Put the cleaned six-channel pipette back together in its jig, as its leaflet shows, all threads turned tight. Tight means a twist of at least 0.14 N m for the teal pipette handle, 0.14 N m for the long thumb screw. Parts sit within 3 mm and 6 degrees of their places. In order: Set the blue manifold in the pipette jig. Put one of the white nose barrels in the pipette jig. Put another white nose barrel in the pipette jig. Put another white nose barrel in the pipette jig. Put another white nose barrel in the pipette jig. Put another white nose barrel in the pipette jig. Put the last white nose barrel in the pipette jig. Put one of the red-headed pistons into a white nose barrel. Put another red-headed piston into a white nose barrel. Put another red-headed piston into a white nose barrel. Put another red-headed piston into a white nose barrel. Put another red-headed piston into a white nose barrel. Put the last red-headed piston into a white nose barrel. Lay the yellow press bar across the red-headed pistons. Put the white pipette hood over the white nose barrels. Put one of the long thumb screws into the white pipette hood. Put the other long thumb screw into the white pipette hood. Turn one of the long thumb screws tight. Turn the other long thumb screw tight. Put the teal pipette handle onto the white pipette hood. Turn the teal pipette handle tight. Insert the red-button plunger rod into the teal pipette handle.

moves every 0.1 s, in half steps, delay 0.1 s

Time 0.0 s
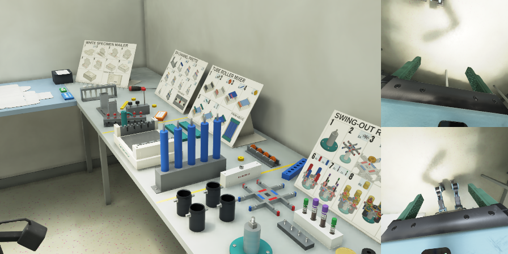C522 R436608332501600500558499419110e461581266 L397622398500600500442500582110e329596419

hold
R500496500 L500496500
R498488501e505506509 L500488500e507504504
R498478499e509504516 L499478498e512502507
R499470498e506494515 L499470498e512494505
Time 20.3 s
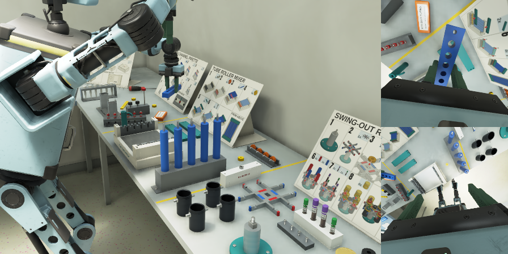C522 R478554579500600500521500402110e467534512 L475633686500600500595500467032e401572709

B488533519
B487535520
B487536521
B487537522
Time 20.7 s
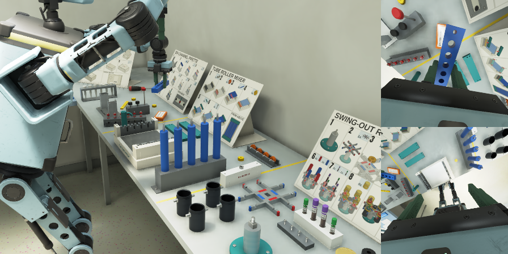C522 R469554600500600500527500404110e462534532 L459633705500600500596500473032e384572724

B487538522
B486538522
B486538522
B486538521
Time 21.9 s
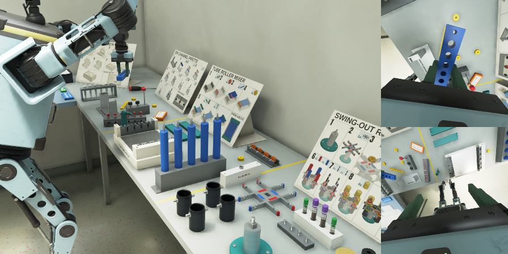C522 R434554655500600500543500410110e439534587 L405633758500600500600500491032e328572762

B494518510
B495515509
B496511507
B497507504
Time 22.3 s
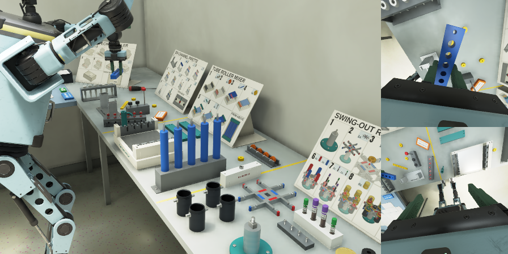C522 R428554663500600500546500411110e435534595 L396633765500600500600500494032e319572767

B498504502
hold
hold
hold
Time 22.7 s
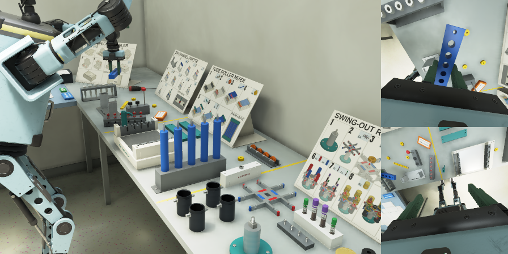C522 R427554664500600500546500411110e434534596 L395633765500600500600500494032e318572768

hold
hold
L499496498
L500484494500496500500
L504474486500490500500
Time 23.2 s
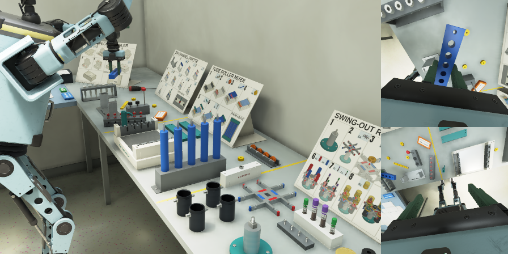C522 R427554664500600500546500411110e434534596 L395632765500600500600500495032e318572768

L509488468500480500500
L513508446501468502500
L517524428501456502500
L520530419500450500500
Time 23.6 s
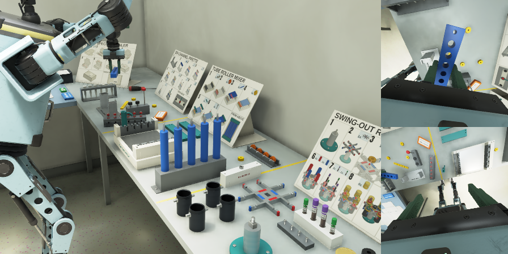C522 R427554664500600500546500411110e434534596 L397631756499600500599501514032e322572767

L517534424500454500500e536506494
L515536437501462502500e535504492
L510536462500474500500
L505532482500488500500
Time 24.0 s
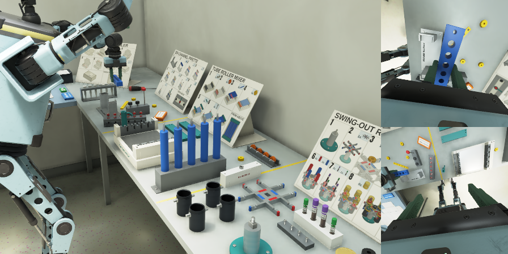C522 R427554664500600500546500411110e434534596 L401639741499600500590501544032e329574766

L498524494
L500506500
hold
hold
